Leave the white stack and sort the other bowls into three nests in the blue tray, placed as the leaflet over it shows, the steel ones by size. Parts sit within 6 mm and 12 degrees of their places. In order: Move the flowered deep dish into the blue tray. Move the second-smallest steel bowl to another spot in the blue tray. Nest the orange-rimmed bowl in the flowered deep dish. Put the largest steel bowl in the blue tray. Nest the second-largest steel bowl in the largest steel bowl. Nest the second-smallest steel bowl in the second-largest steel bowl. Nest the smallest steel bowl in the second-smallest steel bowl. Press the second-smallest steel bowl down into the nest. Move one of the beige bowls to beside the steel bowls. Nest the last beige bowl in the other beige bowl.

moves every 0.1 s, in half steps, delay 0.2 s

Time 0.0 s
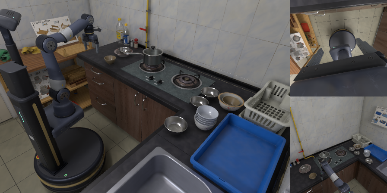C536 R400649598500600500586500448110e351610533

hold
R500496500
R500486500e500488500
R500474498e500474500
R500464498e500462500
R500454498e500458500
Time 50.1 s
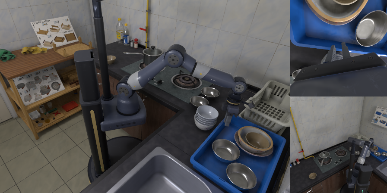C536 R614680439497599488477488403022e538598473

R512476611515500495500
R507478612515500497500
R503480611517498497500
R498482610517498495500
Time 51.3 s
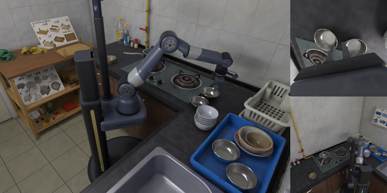C536 R615672509505598521478522405022e531588496

hold
R500504500
R500528508
R501556515
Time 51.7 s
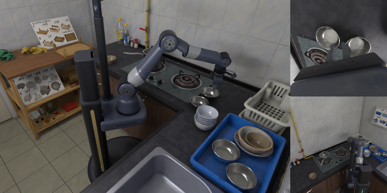C536 R615671509505597522478523405022e531588495

R502576521
R502582521
R503570517
R500548510
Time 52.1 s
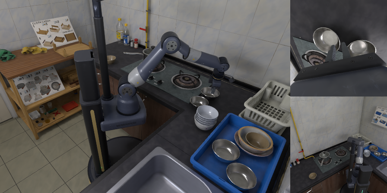C536 R616682512505597522478523405022e535591497

R499522506
R500504502
hold
R498498500500500500478
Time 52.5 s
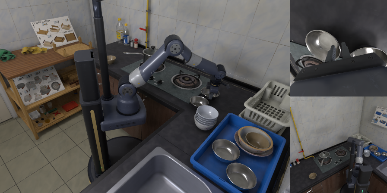C536 R616694515505597522478523405022e539595498

hold
hold
hold
hold
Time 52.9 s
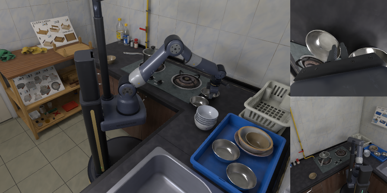C536 R616694515505597522478523405010e539595498

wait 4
R498498498
hold
R498498498
hold
hold
R497468493
R497436483502504500500
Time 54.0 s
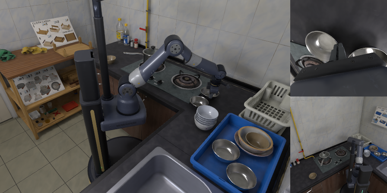C536 R616694515505597522478523405003e539595498

R494420458502512500500
R494424431500520500500
R491428414500524500500
R489434406500524500500
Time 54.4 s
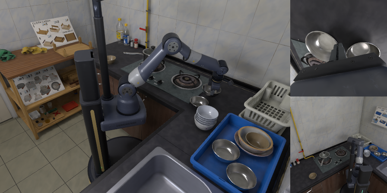C536 R616683511506597522474523406003e535591496

R488440401500526500500
R488448401500526500500
R486456399500524502500
R483460396500524502500
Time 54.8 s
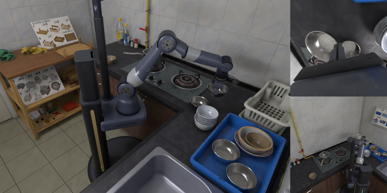C536 R614667488510597521455523414003e527585486

R481466394498526500500
R479472394498526500500
R477480393500526500500
R474486390500526500500
